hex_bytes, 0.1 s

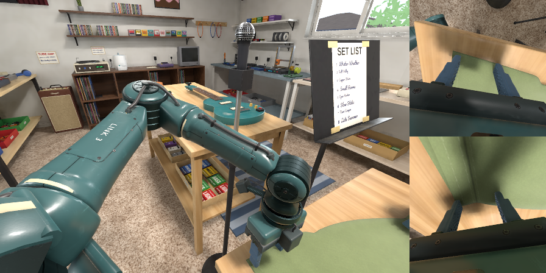R 538 396 301, -11 97 21, -89 0 -46, 62. L 138 407 227, 0 100 0, 88 0 47, 62. Base. Head 35 28. Camera 1205, 0 47 88, 100 0 0

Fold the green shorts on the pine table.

80480181480080080070E7FB7F981080080080077B800800800800800
